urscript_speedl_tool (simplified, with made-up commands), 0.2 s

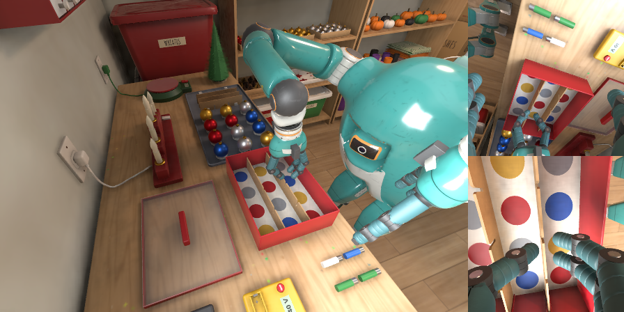R 129 447 398, 12 99 4, 95 -13 29, 14, tips 0 -16 145, 12 15 147, -12 15 146. L 237 313 194, -16 97 21, -80 -1 -60, 126, tips 0 75 145, 12 -74 147, -12 -74 147. Base. Camera 534, -2 69 72, 100 4 0

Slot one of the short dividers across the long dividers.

right: speedl(in_tool([0.101, 0.002, -0.100, 0.00, -0.05, 0.21]), a=5)
right: rq_move(228)
right: set_thumb([0.000, 0.000, 0.000])
right: set_index([0.000, 0.000, 0.000])
right: set_middle([0.000, 0.000, 0.000])
left: speedl(in_tool([0.000, 0.000, 0.000, 0.00, 0.00, 0.00]), a=5)
left: rq_move(0)
left: set_thumb([0.000, 0.000, 0.000])
left: set_index([0.000, 0.000, 0.000])
left: set_middle([0.000, 0.000, 0.000])
set_base([0.000, 0.000, 0.00])
